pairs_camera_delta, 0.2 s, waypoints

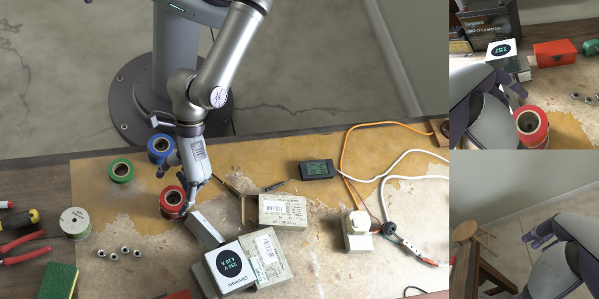R -367 -352 1207, -13 97 21, -96 -18 23, 106, tips 16 -12 136, 28 115 137, 5 116 138, -18 116 134. L -116 95 1205, -46 60 66, -59 -76 28, 53, tips 16 1 137, 27 -103 138, 6 -35 92, -11 -30 85. Camera 1199, 13 -47 -87

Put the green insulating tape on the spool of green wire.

R: position x=+0 y=+0 z=+0 | L: position x=-21 y=-22 z=-8 rotation rx=-0.3 ry=+2.3 rz=+2.2 grip=+1 thumb thumb_x=+0 thumb_y=+1 thumb_z=+0 index index_x=+0 index_y=-1 index_z=+0 middle middle_x=+0 middle_y=-2 middle_z=+6 ring ring_x=+0 ring_y=-1 ring_z=+2
